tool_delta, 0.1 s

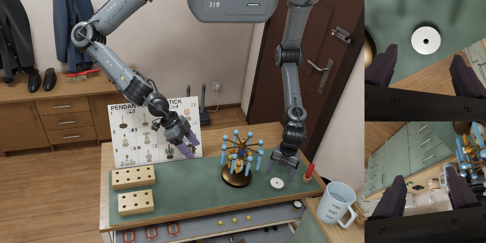R 48 717 736, 58 79 -19, 31 0 95, 60. L 434 918 810, 0 100 0, 86 0 -51, 80. Base. Camera 1016, 1 63 78, 100 -2 0

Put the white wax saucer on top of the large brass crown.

R500500500 L500501531500500500500 B500500500
